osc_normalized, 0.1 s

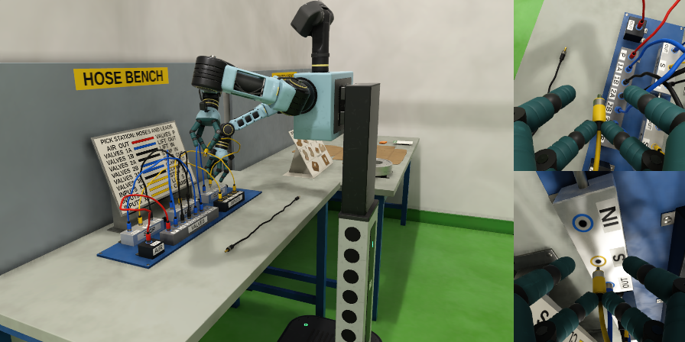R 546 -29 97, 10 38 -92, -97 25 0, 40, tips 19 -28 131, 19 28 131, -19 10 131, -19 -9 130. L 378 279 313, -13 48 -87, 97 26 0, 40, tips 19 28 131, 19 -28 131, -19 -9 132, -19 9 131. Base. Camera -387 1446 574, 42 -87 -25, -90 -43 -2

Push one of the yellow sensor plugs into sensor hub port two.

[-0.010, -0.023, -0.011, 0.000, 0.000, 0.000, 0.29, 0.000, 0.000, 0.000, 0.000, 0.000, 0.000, 0.000, 0.000, 0.000, 0.000, 0.000, 0.000, 0.000, 0.000, 0.000, 0.000, 0.000, 0.000, 0.28, 0.000, 0.000, 0.000, 0.000, 0.000, 0.000, 0.000, 0.000, 0.000, 0.000, 0.000, 0.000, 0.000, 0.000, 0.000]
